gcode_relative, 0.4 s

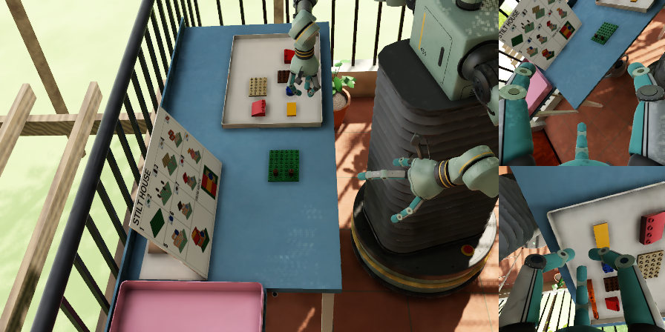R 408 -217 96, 0 0 -100, 50 -87 0, 26, tips 0 -21 147, 18 10 147, -18 10 146. L 386 366 279, 57 -51 -64, -68 -73 -2, 142, tips 0 82 147, 71 -41 147, -71 -41 147. Base. Camera 805 1111 1332, -9 -65 -76, -97 23 -9

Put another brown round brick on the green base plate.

T1 G91 G1 X-29.3 Y-60.3 Z-12.1 A0.0 B0.0 C0.0 S25.4
T2 G91 G1 X-0.2 Y-0.4 Z0.2
